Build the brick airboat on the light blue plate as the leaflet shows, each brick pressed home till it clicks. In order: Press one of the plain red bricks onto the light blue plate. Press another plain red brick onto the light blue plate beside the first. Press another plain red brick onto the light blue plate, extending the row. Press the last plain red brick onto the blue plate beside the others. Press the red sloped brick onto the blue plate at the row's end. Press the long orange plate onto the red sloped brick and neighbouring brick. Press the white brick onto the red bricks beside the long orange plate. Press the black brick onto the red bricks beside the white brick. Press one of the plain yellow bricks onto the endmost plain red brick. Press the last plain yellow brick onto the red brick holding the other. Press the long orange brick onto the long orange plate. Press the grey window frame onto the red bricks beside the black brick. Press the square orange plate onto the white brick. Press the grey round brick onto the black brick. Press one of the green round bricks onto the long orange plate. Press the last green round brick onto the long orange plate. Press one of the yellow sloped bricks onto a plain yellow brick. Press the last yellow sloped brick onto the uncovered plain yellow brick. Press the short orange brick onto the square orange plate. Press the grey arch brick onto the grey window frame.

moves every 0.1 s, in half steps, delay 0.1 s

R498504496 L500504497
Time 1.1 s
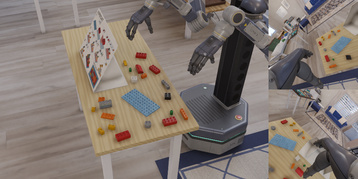C541 R505704592500600500413500452096t515488623i521606624m504606625r487607622l472604602e579706621 L568700522500600500587500548096t515512623i521394624m504394625r487393622l472396602e652698529

Lm500502500
R498502496 Li498500500m500519499r500511501l500502501
Li496500500m500544485r500542494l502524507
Li495500500m501555462r502563467l506554496
Lm502540457r503550448l507561468
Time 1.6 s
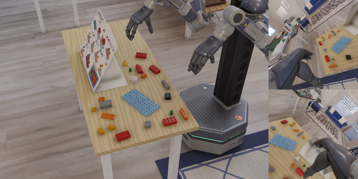C541 R505704592500600500413500452096t515488623i521606624m504606625r487607622l472604602e579706621 L568700522500600500587500548085t515512623i518395624m504429617r487424620l473412608e652698529

Li498500500m502517470l505538455
Lm501504488l501511465
Lm500501494l500500486
Lm500500495r500499495l500499494
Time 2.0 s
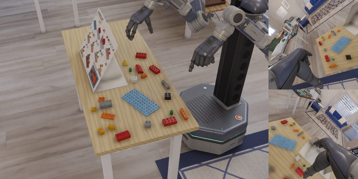C541 R505704592500600500413500452096t515488623i521606624m504606625r487607622l472604602e579706621 L568700522500600500587500548072t515512623i515395624m506457579r490461571l478462564e652698529

Rm500498500
Ri498500500m500481499r500489501l500498501 Lr500500498
Ri496500500m500456485r500458494l502476507 Lr500500499l500499499
Ri495500500m502445462r502437467l506446496
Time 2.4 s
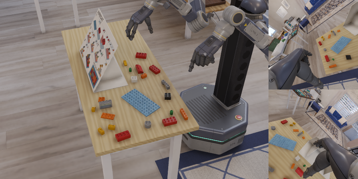C541 R505704592500600500413500452096t515488623i520606624m504593625r487599622l472602603e579706621 L568700522500600500587500548072t515512623i515394624m506456574r490460567l479462560e652698529

Rm502460457r503450448l507440468
Ri498500500m502483470l505462455
Rl501489465
Rm500499494l500500486
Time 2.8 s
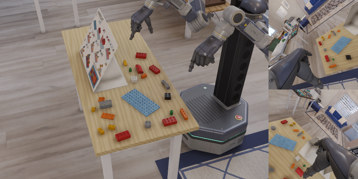C541 R505704592500600500413500452071t515488623i516605624m506544580r490539572l479537570e579706621 L568700522500600500587500548072t515512623i515394624m506456574r490460566l478461559e652698529

Rm500500495r500501495l500501494
R498504496 L498504496
hold
Re507498500 Le504488501
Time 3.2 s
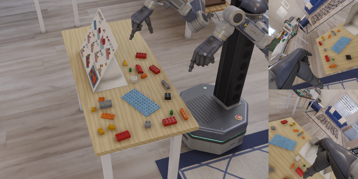C541 R505704592500600500413500452072t515488623i515605624m506544575r490540567l478539560e579706621 L568700522500600500587500548072t515512623i515394624m506456574r490460566l478461559e652698529

Re509496501 Le506486502
Re510496503 Le509486501
Re510496503 L499506494e509486501
Re510494503 Le510484503
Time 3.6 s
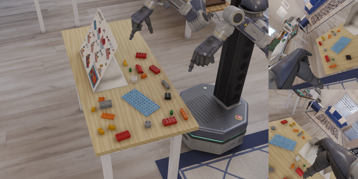C541 R505704592500600500413500452072t515488623i515606624m506544574r490540566l478539560e580705621 L568700522500600500587500548072t515512623i515394624m506456574r490460566l478461559e653697529

Re511494505 Le509484504
R500504497e512492507 Le511482505
Re514490508 Le512480507
Re514488508 L500506497e512480507
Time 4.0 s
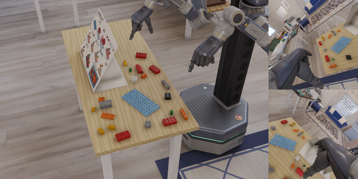C541 R505704592500600500413500451072t515488623i515606624m506544574r490540566l479539560e582703623 L568700522500600500587500548072t515512623i515394624m506456574r490460566l478461559e655694530

Re514488508 Le512480507
Re513488509 Le511480505
Re513488509 Le510480507
Re512488511 Le511480508
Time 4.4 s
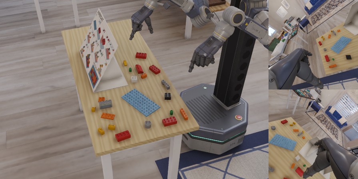C541 R505704592500600500413500451072t515488623i515606624m506544574r490540566l479539560e584699624 L568700522500600500587500548072t515512623i515394624m506456574r490460566l478461559e657692532

Re512488511 L498502496e511478508
Re512486511 Le511478508
Re512488511 Le510480510
Re512490511 Le509482509
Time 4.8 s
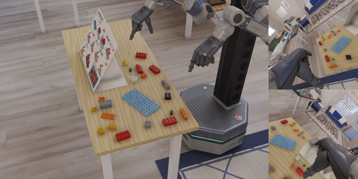C541 R505704592500600500413500452072t515488623i515606624m506544574r490540566l478539560e585697626 L568700522500600500587500548072t515512623i515394624m506456574r490460566l478461559e658689534

R499502494e510492510 Le508486506
Re510494507 Le506486505
Re508496506 L500502497e506488505
Le505490504
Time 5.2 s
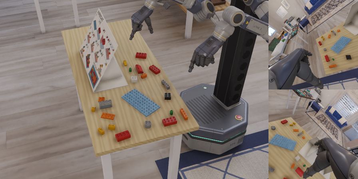C541 R505704592500600500413500451072t515488623i515606624m506544574r490540566l478539560e587694628 L568700522500600500587500549072t515512623i515394624m506456574r490460566l478461559e659686536

L498502496
hold
hold
hold
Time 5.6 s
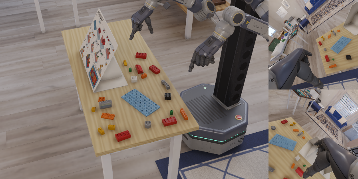C541 R505704592500600500413500452072t515488623i515606624m506544574r490540566l479539560e587694628 L568700522500600500587500548072t515512623i515394624m506456574r490460566l478461559e660686536

R481488516t500504501i500496501 L494530508504504501500t500496501i500504501
R461472536t500512501i500489501 L487562521508510499500t500488502i500511502
R448462551i500488501 L483586530514516498500t500489501i500512501
R441458561t500505501i500496501 L481600533518522499500t500494501i500505501e503546527
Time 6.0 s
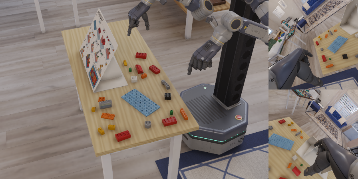C541 R498699600500600500413500452056t515498624i515595625m506544574r490540566l479539560e581691627 L566711526501600506591497542057t515502625i515405626m506456574r490460566l478461559e659693539

R437458566t500514501i500486501m500500498r500500498l500501498 L480604535521526498500t500488501i500512501m500500498r500500498l501500499e501544526
R436460567t500504500i500497500m501500500r500500499l500501500 L481604533522526497500t500497500i500504500m500500499r499500500l501500500e492542524
R435466569t500511500i500489500m500500499r500500499l501500499 L480604535522526497500t500500499i500501499m500500501e488538523
R434472570503498500500t500497499i500503499m500500501r500500501l501500501 L480600535518524496500t500501499i500498499m500500501r500500501l500500501e485534521
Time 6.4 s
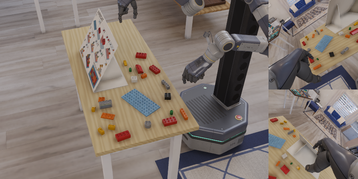C541 R485689615500600500413500452044t515506625i515587626m507544574r490540565l479539559e567683627 L562733535506598521597489522048t515497625i515411626m506457574r490460566l479461559e657702544

R430480572509492494500t500506500i500494500m499500500r499500500l501500500 L482586529512516497500t500497500i500504500e487528518
R428488571517484490500t500496499i500505499m500500501r500500501l500500501 L486568522510510497500t500485500i500516500m500500497r500500497l500500498
R428498568528474486500 L493538510t500499500i500499500m500500501r500500499l501500500
R430506565536468484500e403450551 L497514500m500500501r500500501l500500501
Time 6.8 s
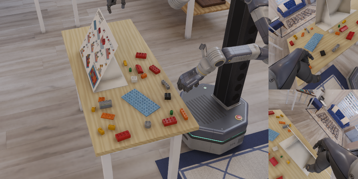C541 R471686630505599509417509444043t515507624i515586625m506543574r490540566l479539560e553677631 L560747541511596528598485513036t515489625i515420626m506456573r490460565l479461559e653706546

R433512565542464483500 L499504494500500500500l500500501
R435518562542462486500 Lr500500501
R436526560541464488500
R439530557537468490500 Lt500501500
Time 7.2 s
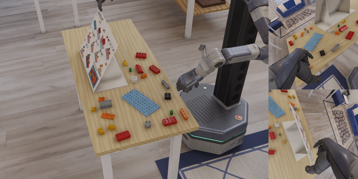C541 R456689648509589545440541431048t515504624i515590625m506544574r490540566l479539560e531666646 L560747541510596527598486513046t515495625i515411626m506456574r490460566l478461560e653706547

R446526550528476496500
R457520538518484499500 L500504497
R474512518510492500500
hold
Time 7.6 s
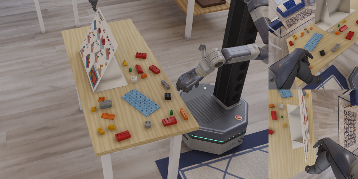C541 R447693658505580559451554431048t515504624i515590625m506544574r490540566l479539560e524663655 L560747541510596527598486513047t515496625i515411626m506456574r490460566l478461560e653707547

hold
hold
hold
hold
L496504495
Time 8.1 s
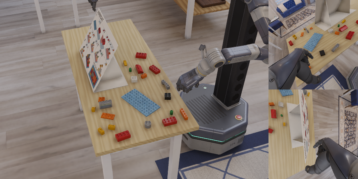C541 R447693658504580559451553431048t515504624i515590625m506544574r490540566l479539560e524663655 L560747541510596527598486513047t515496625i515411626m506456574r490460566l478461560e653707547

L496506492
hold
L499506494
hold
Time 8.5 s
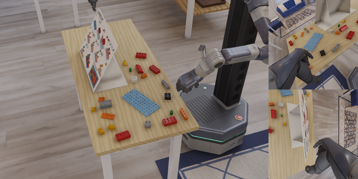C541 R447693658504580559450553431048t515504624i515590625m506544574r490540566l479539560e524663655 L559748541510596527598486513047t515496625i515411626m506456574r490460566l478461560e653706547

hold
B501501500
B505505498
B512511496
B521520493
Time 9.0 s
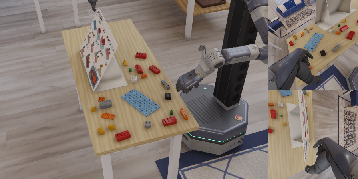C541 R446693657504581559450553431048t515504624i515590625m506544574r490540566l479539560e524663652 L558747539510596527598486513047t515496625i515411626m506456574r490460566l478461560e652706544

B530528489
B538535486
B541539487
B544542487
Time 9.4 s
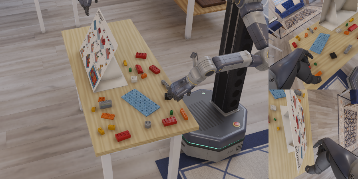C541 R438693642507580559448553433048t515504624i515590625m506544574r490540566l479539560e519664633 L546748521512596527599486509047t515496625i515411626m506456574r490460566l478461560e643707525

R508500506 B546543486
B548543485
B547542485
B545540486
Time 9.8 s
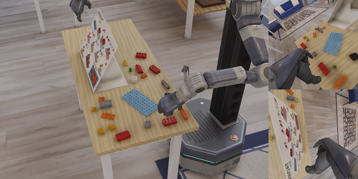C541 R429694625510580559445553436048t515504624i515590625m506544574r490540566l479539560e509665612 L531748498513596526599486504047t515496625i515411626m506456574r490460566l478461560e628707497

B541537487
L505500499 B536533489
B530528491
B522521493
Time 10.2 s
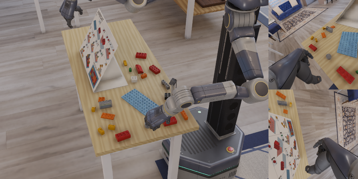C541 R421693610512580558443553438048t515504624i515590625m506544574r490540566l479539560e500665595 L519748481514596526599486501047t515496625i515411626m506456574r490460566l478461560e615707477

B514513495
B506506498
hold
hold
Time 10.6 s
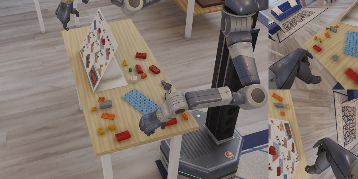C541 R419693608512580558442553438048t515504624i515590625m506544574r490540566l479539560e498665591 L516748477514596526599486500047t515496625i515411626m506456574r490460566l478461560e612707472

hold
hold
hold
hold
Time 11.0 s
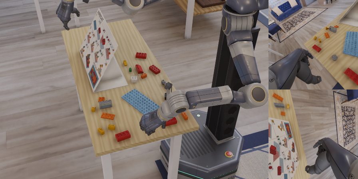C541 R419693608512580558442553438048t515504624i515590625m506544574r490540566l479539560e498665592 L516748477514596526599486500047t515496625i515411626m506456574r490460566l478461560e612707472

hold
hold
hold
R529494505502504508500 L490508501499496502500t500503500i500497500
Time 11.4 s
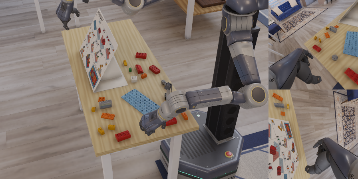C541 R419693608512581558442553438048t515504624i515590625m506544574r490540566l479539560e498665592 L516748477514596526599486500047t515496625i515411626m506456574r490460566l478461560e612707472

R556486510504510514500 L477512505496494503500
R570484513505512516500 L469516510494492503500
R581482519506514522500 L453522515488484505500
R592482523507516524500 L435528523483476507500
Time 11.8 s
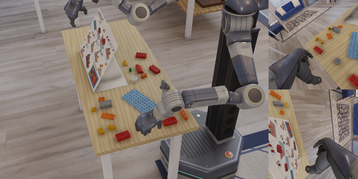C541 R432690611506580559430546445048t515504624i515590625m506544574r490540566l479539560e508679582 L508751479510597522599488509051t515499625i515408626m506456574r490460566l478461560e608709473

R597484523506518526500e543564485 L425532529479470509500
R594486524505518528500 L422534530477468508500
R593490526505516528500 L426532528478470506500
R590494527502516529500 L435530523481474506500
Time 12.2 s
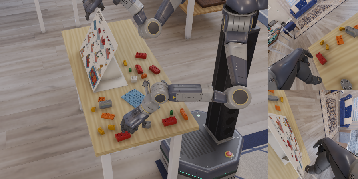C541 R452686617496579562416531455048t515504624i515590625m506544574r490540566l479539560e521694577 L491758486502600507595496532051t515499625i515408626m506456574r490460566l478461560e595712477

R586502527500514530500 L452528517486482504500
R583510527500514530500 L466526511492490502500
R579524527494512528500e549564527 L484516505495494502500
R573540524487508527500e559568537
